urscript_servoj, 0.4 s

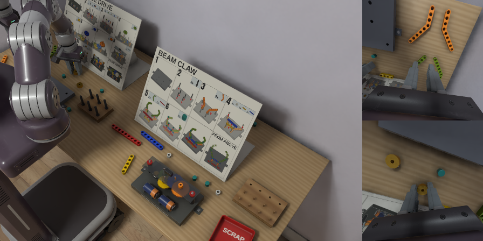R joints -47 53 26 66 1 35 18, 386 157 17, -1 0 -100, -48 88 0, 24. L joints 39 7 37 114 0 23 -39, 287 373 136, 0 -1 -100, -1 100 -1, 23. Torso joints 646. Base. Camera -176 -881 1029, 49 40 -78, 64 -77 0
servoj([-0.8119, 0.9227, 0.4551, 1.1459, 0.0102, 0.6184, 0.3082]) # right
rq_move(189) # right
servoj([0.6810, 0.1284, 0.6384, 1.9810, 0.0055, 0.3971, -0.6805]) # left
rq_move(192) # left
set_torso([0.646])
set_base([0.000, 0.000, 0.0000])

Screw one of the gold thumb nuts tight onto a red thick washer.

servoj([-0.8121, 0.8742, 0.4515, 1.1734, 0.0107, 0.6423, 0.3081]) # right
rq_move(255) # right
servoj([0.6812, 0.1276, 0.6386, 1.9820, 0.0055, 0.3966, -0.6807]) # left
